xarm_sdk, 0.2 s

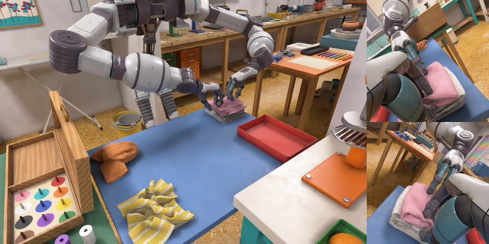R 528 45 69, 0 29 -96, 1 96 29, 22, tips 21 38 153, 30 79 155, 6 80 155. L 523 188 72, 0 -29 -96, 0 96 -29, 21, tips 21 -38 153, 29 -80 155, 6 -79 155. Base. Camera 1302 -621 585, -73 46 -51, 55 83 -5
right.set_servo_cartesian([528.0, 44.6, 69.2, 163.1, -0.3, 179.7])
right.set_gripper_position(154)
right.move_thumb(21.1, 37.6, 153.3)
right.move_index(30.1, 78.7, 154.8)
right.move_middle(5.9, 80.4, 154.8)
left.set_servo_cartesian([523.5, 187.6, 72.4, -163.4, -0.2, -179.9])
left.set_gripper_position(150)
left.move_thumb(20.9, -38.4, 153.4)
left.move_index(28.9, -80.3, 154.6)
left.move_middle(5.7, -79.2, 154.6)
base.move(0.0, 0.0, 0.0)

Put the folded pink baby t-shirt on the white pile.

right.set_servo_cartesian([527.9, 42.2, 68.5, 164.1, -0.3, 179.7])
right.set_gripper_position(178)
right.move_thumb(21.1, 34.4, 153.4)
right.move_index(30.1, 81.3, 154.8)
right.move_middle(5.9, 82.6, 153.8)
left.set_servo_cartesian([524.5, 190.7, 72.4, -164.4, -0.2, -179.9])
left.set_gripper_position(188)
left.move_thumb(20.9, -34.8, 153.4)
left.move_index(29.9, -82.0, 154.6)
left.move_middle(5.7, -83.9, 154.6)
